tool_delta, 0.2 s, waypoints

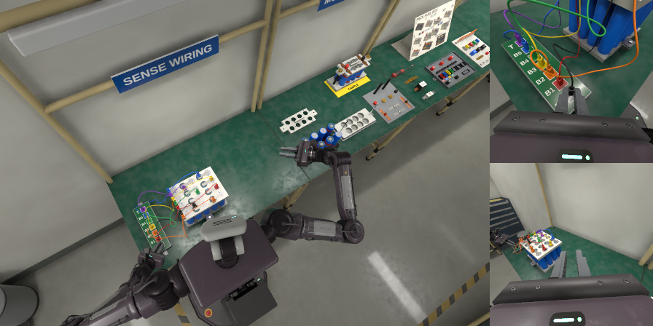R 254 1187 614, -91 34 24, 25 -1 97, 18. L -320 1506 235, 17 68 71, 97 1 -24, 11. Base. Camera 1560, 6 91 42, 100 -7 0

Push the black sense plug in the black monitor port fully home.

R500500500500500500500 L485501511500498500489 B500500500
